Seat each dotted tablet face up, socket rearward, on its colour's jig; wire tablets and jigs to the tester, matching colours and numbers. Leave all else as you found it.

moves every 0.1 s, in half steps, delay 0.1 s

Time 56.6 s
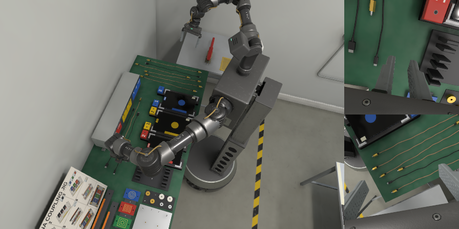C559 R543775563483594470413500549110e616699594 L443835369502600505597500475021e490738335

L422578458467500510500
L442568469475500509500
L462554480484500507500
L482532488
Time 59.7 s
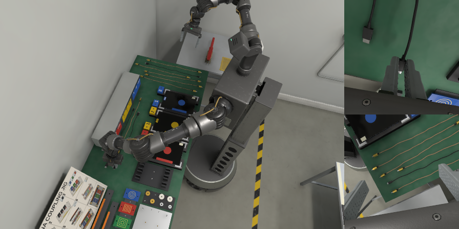C559 R543775563483594470413500549110e616699594 L430847367496599484599501484011e479746355

L554438607504448498500e486466524
L558454614504446498500e479460542
L560468620504444498500e475456557
Re500500500 L565476622504444498500e475460568
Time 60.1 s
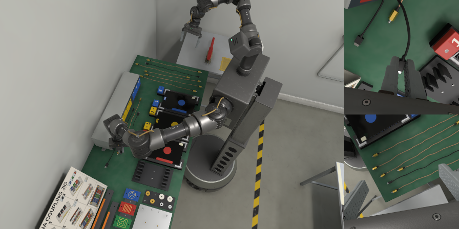C559 R543775563483594470413500549110e616699594 L441833387501599486598502518011e477737358

L567486621501446497500e477470576
L565492622501446497500e478486578
L564504620501444497500e482508578
L564512618501444497500e487514580
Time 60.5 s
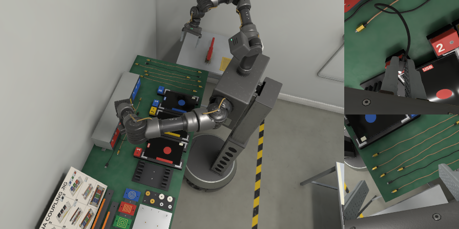C559 R543775563483594470413500549110e616699594 L454829412506599489584501554011e472731372

L565522618501444497500e489512588
L561526608498448496500
L542520569499466498500
L517508528
